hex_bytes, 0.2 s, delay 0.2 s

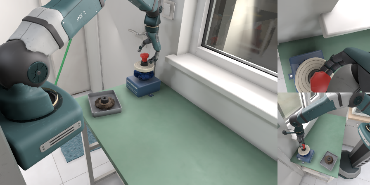R 46 417 997, -55 80 24, 73 60 -33, 57, tips 15 11 124, 21 83 126, 4 83 126. Camera 625, 2 55 84, 100 -3 0

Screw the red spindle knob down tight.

7FE7F780480548736667E800800800800800800800800800
